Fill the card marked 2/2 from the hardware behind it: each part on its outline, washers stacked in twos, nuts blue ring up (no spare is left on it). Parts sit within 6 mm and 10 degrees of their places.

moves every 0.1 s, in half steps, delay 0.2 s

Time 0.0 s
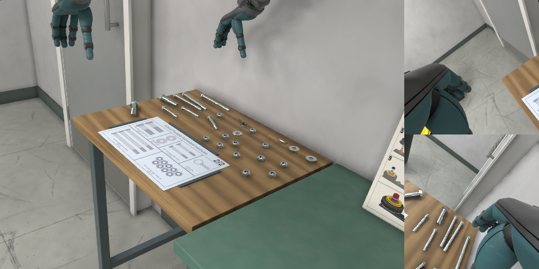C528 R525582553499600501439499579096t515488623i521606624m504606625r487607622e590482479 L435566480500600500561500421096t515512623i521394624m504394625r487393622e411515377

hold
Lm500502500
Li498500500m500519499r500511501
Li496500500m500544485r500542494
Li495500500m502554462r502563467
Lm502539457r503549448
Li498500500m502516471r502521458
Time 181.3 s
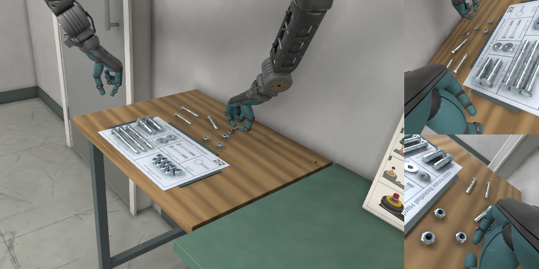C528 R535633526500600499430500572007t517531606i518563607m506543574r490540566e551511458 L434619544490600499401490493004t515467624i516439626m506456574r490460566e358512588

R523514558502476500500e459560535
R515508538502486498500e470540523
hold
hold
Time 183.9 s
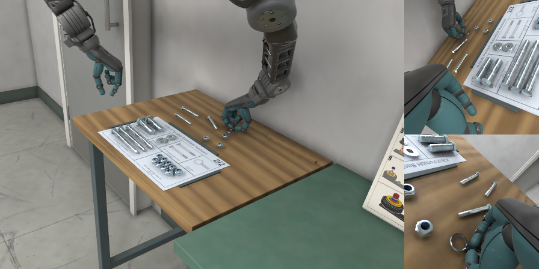C528 R533644540499600500420499560000t517537606i519556608m506543574r490540566e536533467 L434619544490600499401490493004t515467624i516439626m506456574r490460566e358512588

Rt500502499i500499499m500500499r500500499
Rt501506498i501496498m500500497r500500497
R500500500t501506497i501495497
R500486500m500500497r500500497
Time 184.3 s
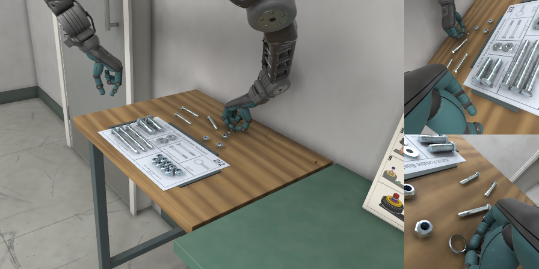C528 R533644540499600500420499560000t517536606i519555607m507543574r490540565e536533467 L434619544490600499401490493004t515467624i516439626m506456574r490460566e358512588

R500474498500502500500t500505498i501495497m500500497r500500497e526478482
R500466488500512500500m500500497e543470463
R492468476500524500500m500500497r500500497e551462449
R485476468500534500500m500500497
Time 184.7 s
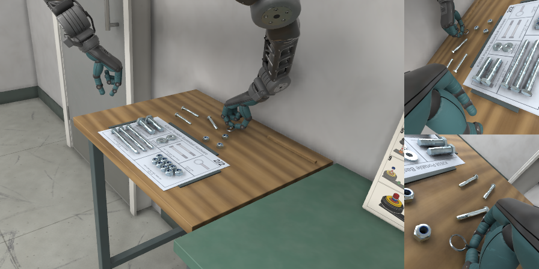C528 R533639539499600500423499563000t518537605i519555607m507543569r490540561e542529463 L434619544490600499401490493004t515467624i516439626m506456574r490460566e358512588

R483488462500538502500m500500497r500501497
R483496458500538502500
R483498456500538500500m500501497r500501498
R483500456500538500500
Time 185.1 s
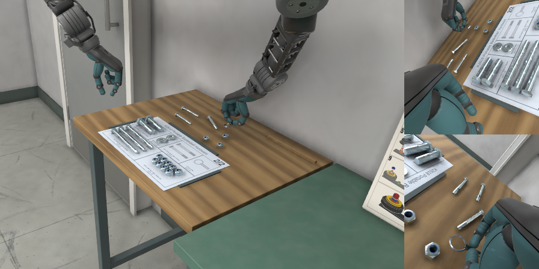C528 R530636532499600500439499580000t518538605i519555607m507543566r490541558e550521454 L434619544490600499401490493004t515467624i516439626m506456574r490460566e358512588

R483500456500538500500
R483500456500536500500m500501499r500502499
R483500458500536500500
R483500458500538500500
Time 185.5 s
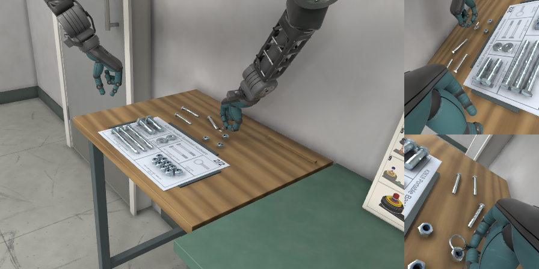C528 R526636523499600501464499593000t518538605i519555607m507544563r490542556e554516448 L434619544490600499401490493004t515467624i516439626m506456574r490460566e358512588

R483500458500538500500e507514460
R481500458500538500500e507526440
R481502456500538500500e501538432
R481502458500536500500e495546426
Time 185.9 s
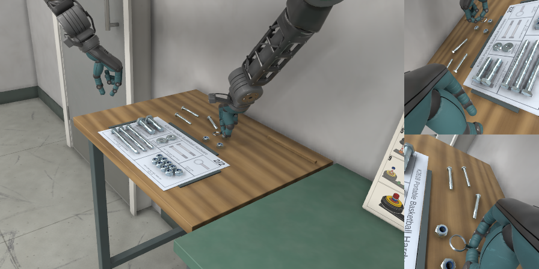C528 R523636514499600501492499600000t518538605i519555608m507545563r490543556e556518439 L434619544490600499401490493004t515467624i516439626m506456574r490460566e358512588

R481500458500536500500e489550422
R481500456500538500500e481552420
R483500456500538500500e475552424
R483500458500538500500e475542440
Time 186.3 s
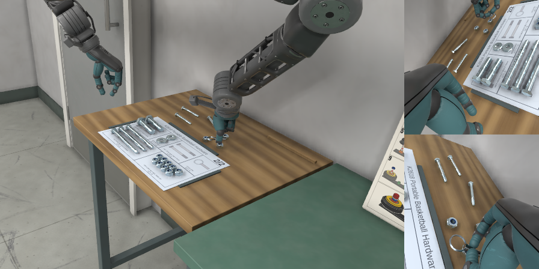C528 R518636503499600501524499597000t518538605i519555608m507545563r490543556e553528423 L434619544490600499401490493004t515467624i516439626m506456574r490460566e358512588

R483500458500538498500e479532458
R483500460500538498500e481526470
R481500458500538500500e482524474
R481500458500536500500
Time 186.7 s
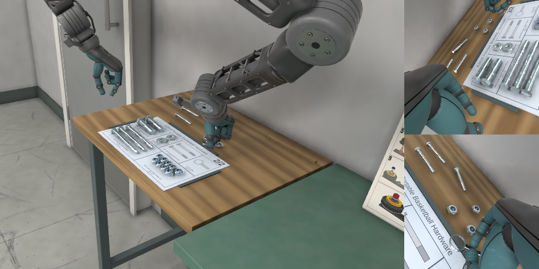C528 R515636495500600501548500588000t518538605i519555608m507545563r490543556e549536412 L434619544490600499401490493004t515467624i516439626m506456574r490460566e358512588

R483502460500536500500
R485508464500536500500
R485512470500534500500
R492510482500520500500
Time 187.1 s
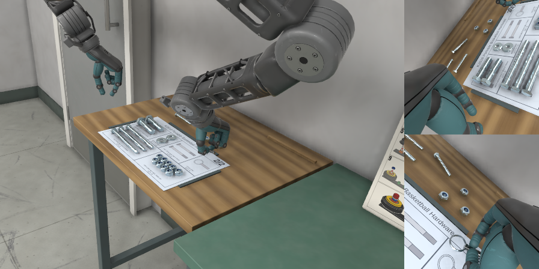C528 R512636486499600501571500571000t518538605i519555608m507545563r490543556e544541408 L434619544490600499401490493004t515467624i516439626m506456574r490460566e358512588

hold
hold
hold
R496510500
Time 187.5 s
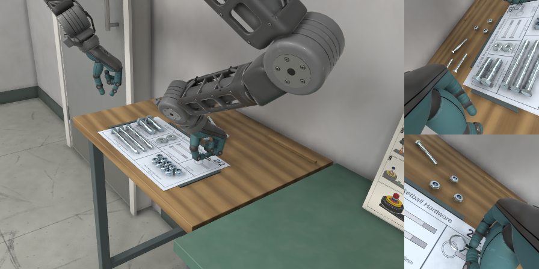C528 R510638483499600501579500561000t518538605i519555608m507545563r490543556e542543407 L434619544490600499401490493004t515467624i516439626m506456574r490460566e358512588

R496522500e496510514
R498526500
R500522502
hold
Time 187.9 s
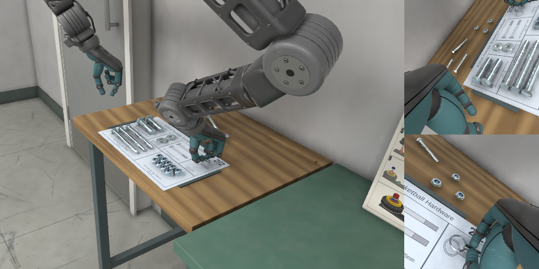C528 R510642483499600501579500562000t518538605i519555608m507545563r490543556e542545409 L434619544490600499401490493004t515467624i516439626m506456574r490460566e358512588

R500504498
hold
hold
R500498500t501503499
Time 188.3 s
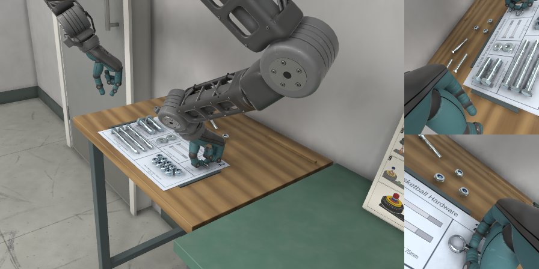C528 R510643483499600501579500562000t518538605i519555608m507545563r490543556e541545409 L434619544490600499401490493004t515467624i516439626m506456574r490460566e358512588

Rt500501500i500498499
R500498500t500499500i500501500
R500494500t500497500i500503500
R500480502t500495500i500505500
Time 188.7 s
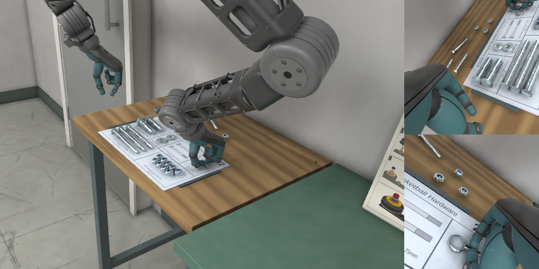C528 R510643483499600501579500562000t518537606i519555608m507545563r490543556e541545409 L434619544490600499401490493004t515467624i516439626m506456574r490460566e358512588

R500468512500502500500t500496500i499506500m500499503r500499503
R501468542500508500500m500498507r500497506
R501478576500514500500m500498507r500497507e497516560
R500488598500516500500m500500506r500499506e490526582
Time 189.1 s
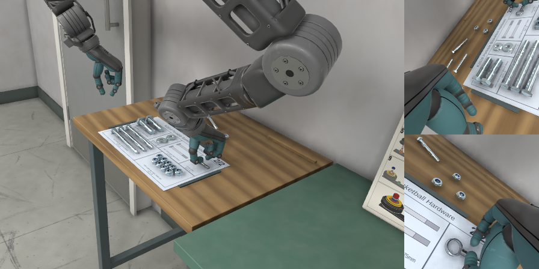C528 R510638484499600501580500561005t518533606i518561608m507544564r490543557e542545410 L434619544490600499401490493004t515467624i516439626m506456574r490460566e358512588

R500494606500518500500t500499501m500501505r500500504e482530588
R500498606500518500500e474530589
R502500608500518500500e468526589
R502500608500518500500r500500501e462522589
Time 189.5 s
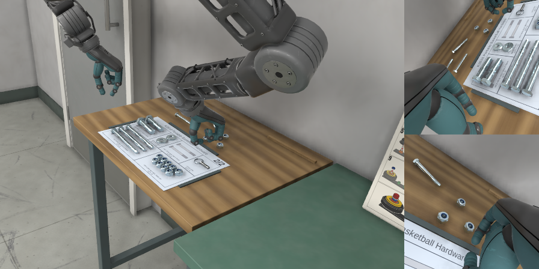C528 R510636506499600501587500550006t518532606i518562608m507544573r490541565e538551428 L434619544490600499401490493004t515467624i516439626m506456574r490460566e358512588

R500498606500518498500e458516589
R500498602500518498500e456512589
R500498598500516500500e454506583
R501498580500512500500e459502567
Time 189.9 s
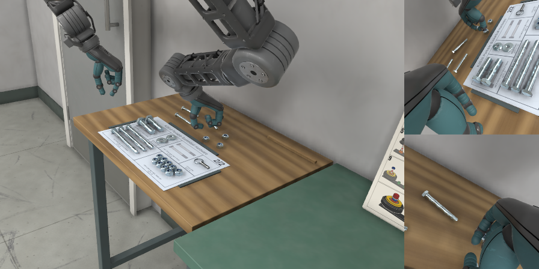C528 R510636529499600500593500538006t518532607i518562608m507544574r490541566e529554448 L434619544490600499401490493004t515467624i516439626m506456574r490460566e358512588

R501498556502510500500e467500549
R501500528
hold
hold
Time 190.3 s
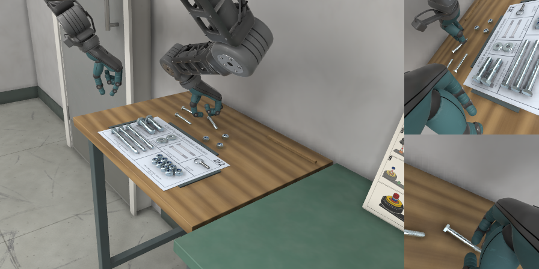C528 R510635544499600501596501529006t518532607i518562608m507544574r490541566e522554459 L434618544490600499401490493004t515467624i516439626m506456574r490460566e358512588

hold
R510508504
R522516508
R530524509500498500500
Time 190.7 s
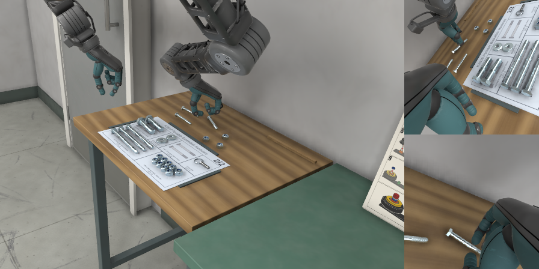C528 R511636545499600501596501529006t518532607i518562608m507544574r490541566e522555459 L434619544490600499401490493004t515467624i516439626m506456574r490460566e358512588

R528532509
R518532506500498500500
R506524502
R500512500
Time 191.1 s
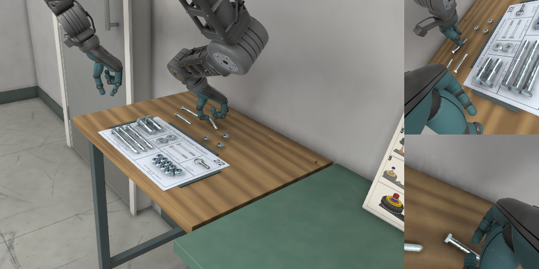C528 R516642547499600501595501530006t518532607i518562608m507544574r490541566e520555460 L434619544490600499401490493004t515467624i516439626m506456574r490460566e358512588

R500504500
hold
hold
Rt500505500i501495500
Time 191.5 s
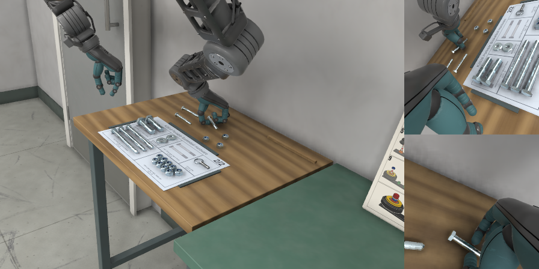C528 R517644547499600501595501530006t518532607i518562608m507544574r490541566e520556460 L434619544490600499401490493004t515467624i516439626m506456574r490460566e358512588

hold
Ri500495500
Ri500495500
Rt500501500i500498500
Rt500498499i500499499
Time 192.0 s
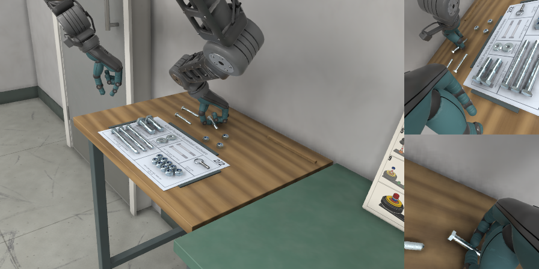C528 R516644547499600501595501530000t518536607i518557608m507544574r490541566e520556460 L434619544490600499401490493004t515467624i516439626m506456574r490460566e358512588

Rt500501498i500498498m500500498r500500498
Rt501504497i501496497m500500497r500500497
R500498500m500500497r500500497
R500486500t501505498i501495498m500500497r500500497
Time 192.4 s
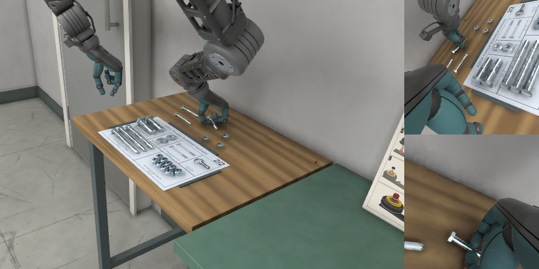C528 R517644547499600501595501530000t518536605i519555607m507544572r490541564e520556460 L434619544490600499401490493004t515467624i516439626m506456574r490460566e358512588

R498472496m500500497r500500497
R490464474500494500500m500500497r500500497e536490475
R477464448500486500500t500505498m500500497r500501497
R467478423498482500500m500500497r500501497
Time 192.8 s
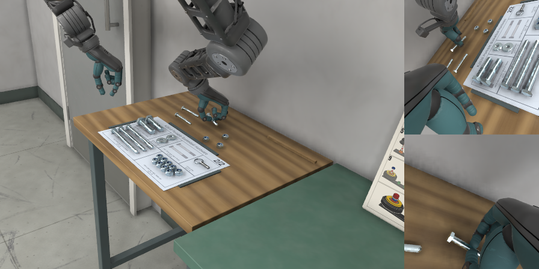C528 R515639545499600501595500532000t518536605i519554607m507544568r490541560e524554458 L434619544490600499401490493004t515467624i516439626m506456574r490460566e358512588

R458492407498478500500i501495498m500500497r500501497
R454500401500478500500e535496427
R454502401500478500500m500501498r500501499e531492431
R458502405500478500500e523494434
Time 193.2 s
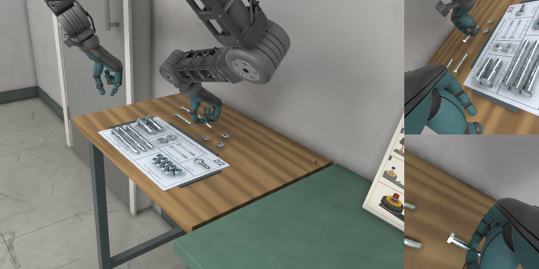C528 R507636526500600501589500546000t518537606i519554608m507544564r490542557e532554442 L434619544490600499401490493004t515467624i516439626m506456574r490460566e358512588

R458502409500478500500e519494438
R467508429500482502500e511496456
R479512454498488502500
R492510480498494500500
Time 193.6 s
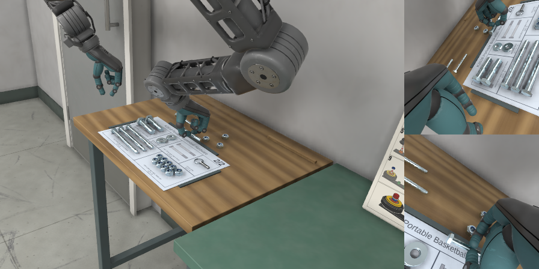C528 R499636507500600501580500560000t518537606i519554608m507545563r490543556e536553430 L434619544490600499401490493004t515467624i516439626m506456574r490460566e358512588

hold
R500500500
hold
R500502500
R500512500
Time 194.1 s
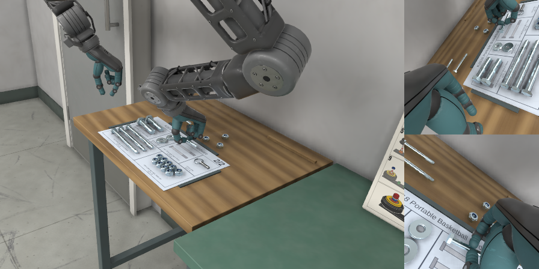C528 R497638504500600500579500562000t518537606i519554608m507545563r490543556e536553428 L434619544490600499401490493004t515467624i516439626m506456574r490460566e358512588

R498522500
R498524500
R500520500
R502512500
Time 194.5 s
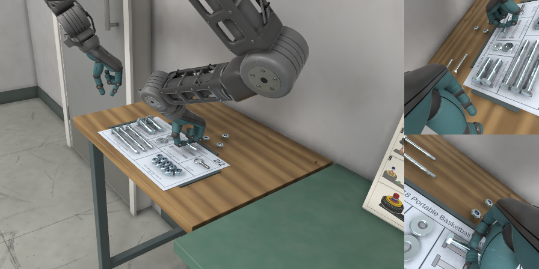C528 R497642504499600500579500562000t518537606i519554608m507545563r490543556e535554428 L434619544490600499401490493004t515467624i516439626m506456574r490460566e358512588

R500504500
hold
hold
hold
hold
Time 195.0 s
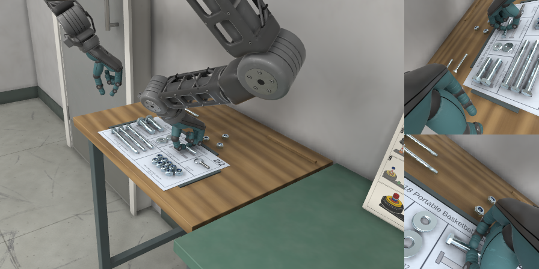C528 R497643504499600500579500562000t518537606i519554608m507545563r490543556e534555428 L434619544490600499401490493004t515467624i516439626m506456574r490460566e358512588

hold
hold
Rt502505499i501494497
hold
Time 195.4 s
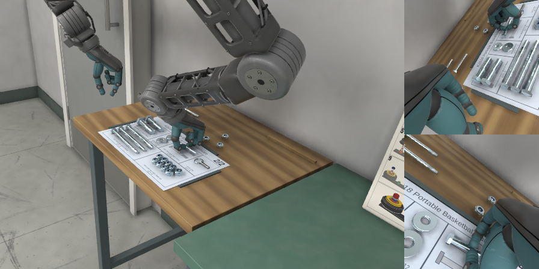C528 R497643504499600500579500562000t518537606i519554608m507545563r490543556e534555428 L434619544490600499401490493004t515467624i516439626m506456574r490460566e358512588

hold
hold
hold
hold
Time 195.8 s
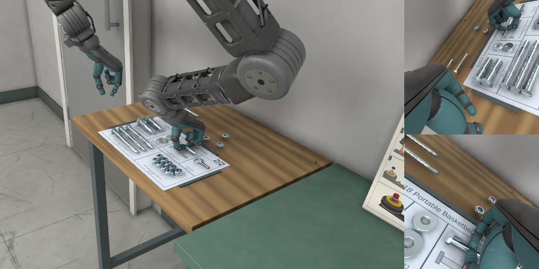C528 R497643504499600500579500562000t518537607i520554608m507545563r490543556e534555428 L434619544490600499401490493004t515467624i516439626m506456574r490460566e358512588

hold
hold
hold
Lt500501500i500499500
Lt500507502i499491502
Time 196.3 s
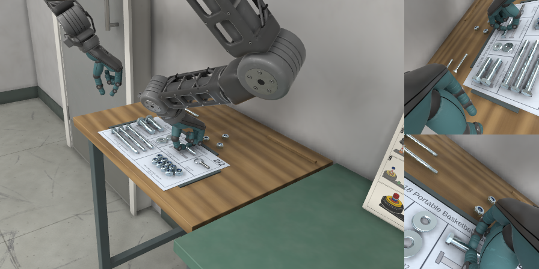C528 R497643504499600500579500562000t518537607i520554608m507545563r490543556e534555428 L434619544490600499401490493004t515467624i516439626m506456574r490460566e358512588

Lt499522503i498476503
Lt500535500i499465499
Lt501535497i501467496
Lt501524496
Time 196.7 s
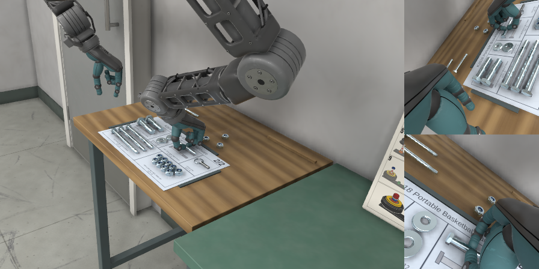C528 R497643504499600500579500562000t518537607i520554608m507545563r490543556e534555428 L434619544490600499401490493038t514489627i514415628m506456574r490460566e358512588

hold
hold
hold
hold
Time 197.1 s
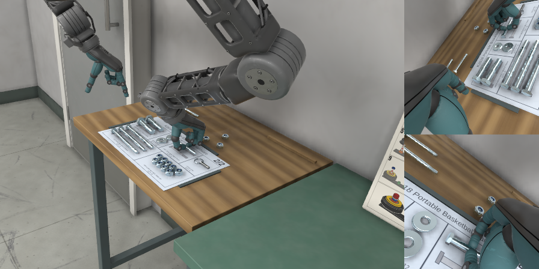C528 R497643504499600500579500562000t518537607i520554608m507545563r490543556e534555428 L434619544490600499401490493072t515512623i516395624m506456574r490460566e358512588

hold
Rt501504498i500496497 Lt500494502i500512502
R500498500t500501499i500499499 Lt500489501i500517498
Rt500499500i500501500 Lt500489501i500515496
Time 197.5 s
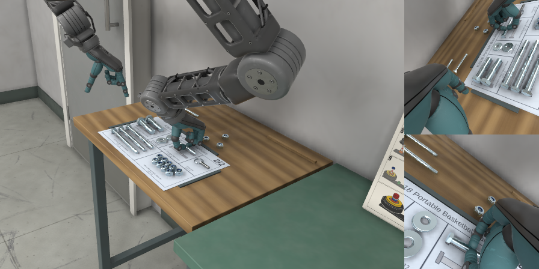C528 R497643504499600500579500562000t518536607i520554608m507545563r490543556e534555428 L434619544490600499401490493069t515511623i516398625m506456574r490460566e358512588

R500494500t500496500i500503500 L502500500t500490498i500513485
R500480500t500494502i500506500m500500501 L514504506500494500500t500491494i501512485
R502462498t500496500i499507500m500499505r500498505e516484496 L530510511500488498500t500489487i501510489
R506442480498490502500t500500499m500498507r500498506e534466481 L550518519502478496500t500488484i501510496
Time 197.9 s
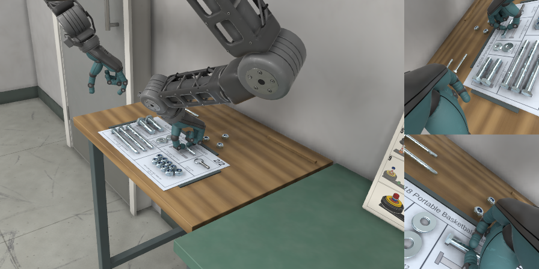C528 R497641504499600500579500562004t518533607i520557608m507545563r490543556e535554428 L435619545490600499401490491042t516496622i516421611m506456574r490460566e358513588

R509434458498480502500t499501499i499502500m499499507r500498506e545452457 L567526527502472496500t500488488i501512499
R517446428496474502500m499500505r500500505e545442431 L579528527502468496500t501488494i501511500
R518464408496470502500m500500504e540436413 L579528529502466494500t501490498i500505500
R520474400496468504500m500500502r500500502e530430403 L579530531504466494500t501491500i500503500
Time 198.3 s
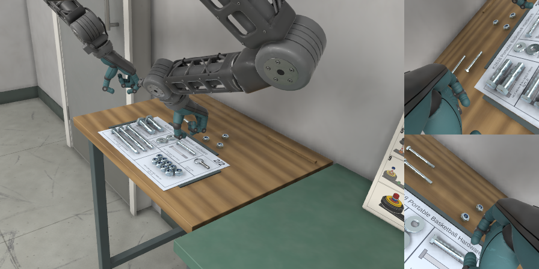C528 R499629495499600499570502571006t518532607i518562608m506544572r490540564e543545419 L448624550493600498404493473019t516480607i517435608m506456574r490460566e360527584

R520478398494470504500m500500501 L579530531504466496500t501493500
R520478398494470504500e498428378 L581528529502466496500t500499500
R518478400496470504500e478428366 L575528529502468494500t500502499i501504499m500500499r500500499
R516480402496470504500e462426371 L556528521502476496500t500498500i500501500m500500501r500500501
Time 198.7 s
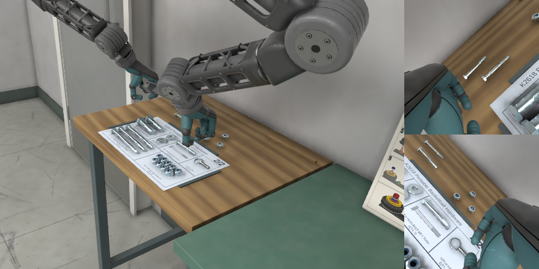C528 R504623473497600495552506585006t517532607i518562608m506543574r490540566e547529396 L466630556497600499414497449009t517471606i518437608m506456574r490460566e368544577

R516482410496472504500e452426385 L536524513502482498500t500499500i500501500m500501500r500499500
R515486430498478502500 L516514508502490498500t500496499i500503499m500500498r500499498
R509490452498486502500 Lt501500500i500500499m500499500r499500500
R504494478 L498500502t501498500i500498500m500500501r500501501
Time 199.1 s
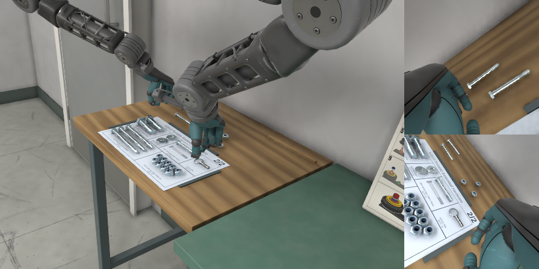C528 R507619454497600492533509594006t517532607i518562608m506543574r490540566e538514372 L475635559500600499422499437006t517470606i518440607m506457573r490459565e375553572

R502498494500498500500 Lt500499501
Li500499501
R502502500
L502500498
